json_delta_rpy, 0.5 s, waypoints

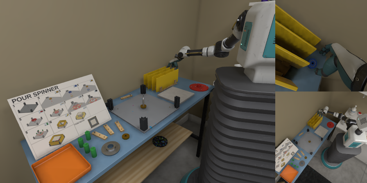R 411 -682 77, 1 0 -100, 86 -50 0, 58, tips 15 11 124, 24 84 125, 6 84 125, -10 40 66, -21 39 60. Base. Camera 305 786 573, 27 -86 -44, -96 -28 -5

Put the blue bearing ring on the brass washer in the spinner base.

{"arm": {"position": {"x": 0.5, "y": 1.4, "z": -29.1}, "rotation": {"roll": -0.6, "pitch": -0.1, "yaw": 0.0}, "grip": 0.61, "thumb": {"thumb_x": 0.1, "thumb_y": -0.3, "thumb_z": 0.0}, "index": {"index_x": 0.0, "index_y": 0.1, "index_z": 0.0}, "middle": {"middle_x": 0.0, "middle_y": 0.5, "middle_z": -0.1}, "ring": {"ring_x": 0.0, "ring_y": 0.0, "ring_z": 0.3}, "little": {"little_x": 0.3, "little_y": 0.3, "little_z": 0.3}}}
